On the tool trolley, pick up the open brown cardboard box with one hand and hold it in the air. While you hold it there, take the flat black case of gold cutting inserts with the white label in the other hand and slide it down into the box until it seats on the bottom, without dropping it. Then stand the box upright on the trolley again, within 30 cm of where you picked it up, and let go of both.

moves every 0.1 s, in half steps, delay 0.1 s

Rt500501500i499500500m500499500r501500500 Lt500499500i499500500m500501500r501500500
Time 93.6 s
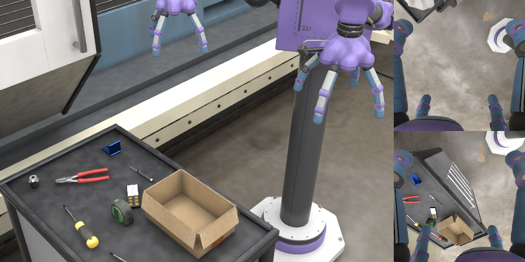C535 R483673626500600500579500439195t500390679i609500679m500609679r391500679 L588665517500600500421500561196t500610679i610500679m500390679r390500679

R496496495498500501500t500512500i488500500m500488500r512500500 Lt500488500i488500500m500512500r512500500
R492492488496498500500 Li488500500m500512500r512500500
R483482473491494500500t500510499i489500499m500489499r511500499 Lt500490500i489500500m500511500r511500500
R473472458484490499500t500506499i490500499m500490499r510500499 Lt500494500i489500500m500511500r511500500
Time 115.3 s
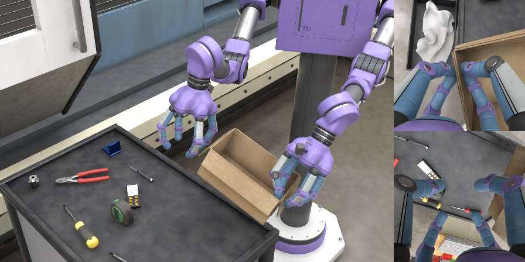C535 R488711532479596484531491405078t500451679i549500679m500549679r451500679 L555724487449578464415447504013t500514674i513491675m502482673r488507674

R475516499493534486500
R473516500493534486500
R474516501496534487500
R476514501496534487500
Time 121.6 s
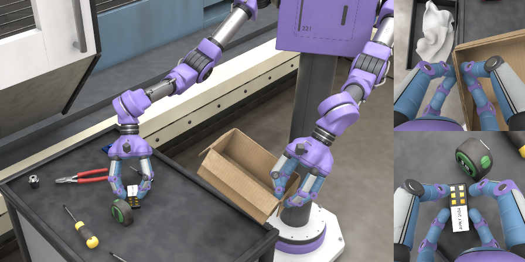C535 R447758532503582443427541554054t500465678i536500678m502538679r462498679 L555724487449578464415447504013t500514674i513491675m502482673r488507674

Rt500515493i478500489m498474487r526502487
Rt500511494i484500492m495475487r525505487
Rt500503498i496500498m492481490r519509490
Rt500497502i504500503m490487494r513510494
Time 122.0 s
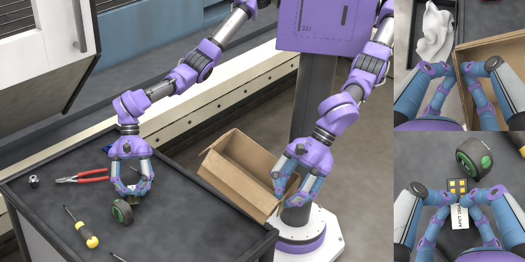C535 R447758532503582443427541554026t500481669i512500666m510527673r473489673 L555724487449578464415447504013t500514674i513491675m502482673r488507674

Rt500491505i513500507m490495498r505511498
Rt500487507i518500509m490502502r498511502
Rt500491504i513500506
Rt500498501i504500501m492494498r505508498
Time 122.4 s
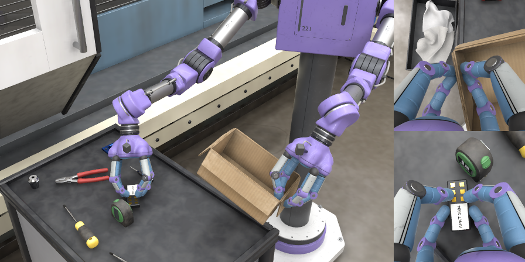C535 R447758532503582442427541554038t500473674i523500672m508531675r469492675 L555724487449578464415447504013t500514674i513491675m502482673r488507674

Rt500505497i493500496m495486493r514505493
Rt500508496i488500494m495482491r518505491
Rt500507496i489500495m495481491r519505491
Rm494482492
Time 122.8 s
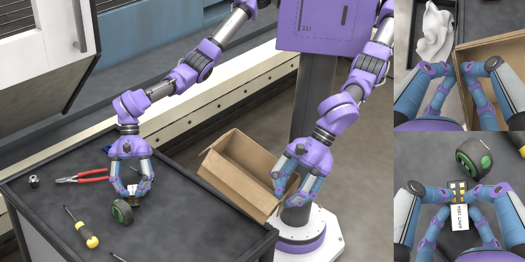C535 R447758532503582442427541554036t500475673i520500670m507531675r469492675 L555724487449578464415447504013t500514674i513491675m502482673r488507674

Rt500501500i498500500m492485493r515508493
Rt500499501i502500501m492487494r512509494
Rt500487506i504500502m491489495r511509495
Rt500478507
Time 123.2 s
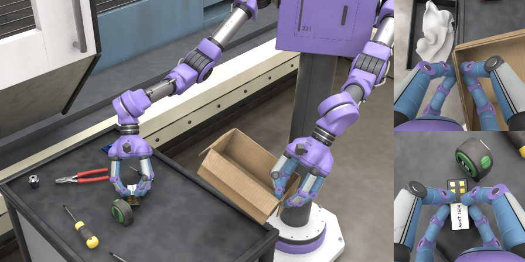C535 R447758532503582442427541554033t500477672i518500669m509529674r471491674 L555724487449578464415447504013t500514674i513491675m502482673r488507674

hold
hold
hold
hold
